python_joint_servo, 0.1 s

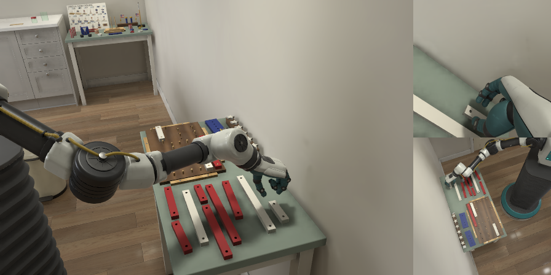R joints 4 60 66 34 -45 40, 396 -740 65, 7 -7 -100, 66 -75 10, 26, tips 15 27 124, 24 67 126, 6 68 125, -10 40 66, -21 39 59. Torso joints 399. Base. Camera -348 -911 663, 78 38 -49, 42 -91 -4
arm.servo_j([0.063, 1.046, 1.146, 0.599, -0.778, 0.705])
arm.gripper.move(0.026)
arm.move_thumb(0.015, 0.027, 0.124)
arm.move_index(0.024, 0.067, 0.126)
arm.move_middle(0.006, 0.068, 0.125)
arm.move_ring(-0.010, 0.040, 0.066)
arm.move_little(-0.021, 0.039, 0.059)
torso.move(0.399)
base.move(0.000, 0.000, 0.000)

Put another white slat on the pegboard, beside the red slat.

arm.servo_j([0.133, 1.022, 1.006, 0.646, -0.716, 0.569])
arm.move_thumb(0.015, 0.026, 0.124)
arm.move_ring(-0.010, 0.041, 0.065)
arm.move_little(-0.022, 0.039, 0.059)
